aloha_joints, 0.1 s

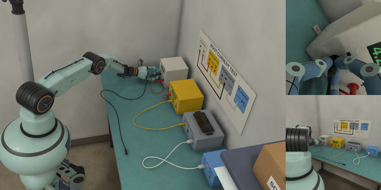R joints -44 83 47 63 -51 16, 679 461 41, 97 -1 -24, 12 -87 48, 6, tips 0 -10 146, 9 6 146, -10 6 146. Torso joints 291. Base. Camera 220 -968 1119, 19 74 -65, 97 -23 2
[-0.766, 1.444, 0.814, 1.098, -0.890, 0.284, 0.04, 0.000, -0.010, 0.146, 0.009, 0.006, 0.146, -0.010, 0.006, 0.146, 0.291, 0.000, 0.000, 0.000]

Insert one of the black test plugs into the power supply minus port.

[-0.766, 1.442, 0.814, 1.102, -0.889, 0.280, 0.09, 0.000, -0.019, 0.146, 0.016, 0.010, 0.146, -0.016, 0.010, 0.146, 0.291, 0.000, 0.000, 0.000]
